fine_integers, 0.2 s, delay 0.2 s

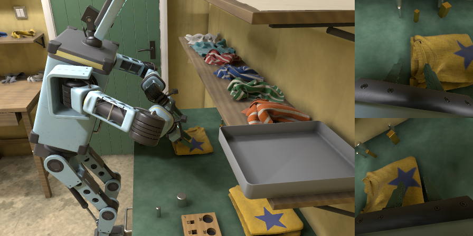R 490 -155 879, 69 13 -72, 0 -99 -17, 44. L 476 70 884, 67 -8 -74, -23 -97 -10, 48. Base. Camera 314 -1265 1600, 9 88 -47, 99 -11 0
48981,-15487,87913,-27683,879,-11006,4402,47634,7012,88362,-28968,3870,-11348,4806,0,0,0

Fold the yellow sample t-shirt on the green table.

49060,-15086,87364,-27408,940,-11250,4402,48661,6069,87227,-29786,196,-12098,5106,-1,-19,0
